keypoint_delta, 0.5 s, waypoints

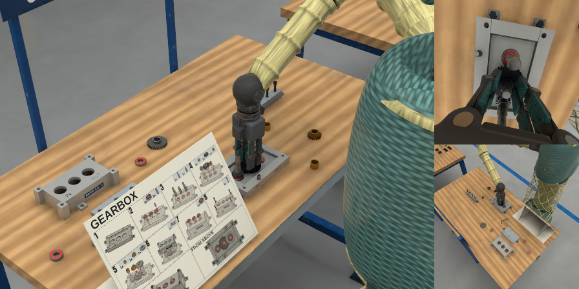R 63 1188 1507, 0 100 0, 68 0 -74, 33. Base. Camera 1242, -1 60 80, 100 2 0

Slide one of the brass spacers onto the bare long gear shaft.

R514437501489500511510500489 B500500500
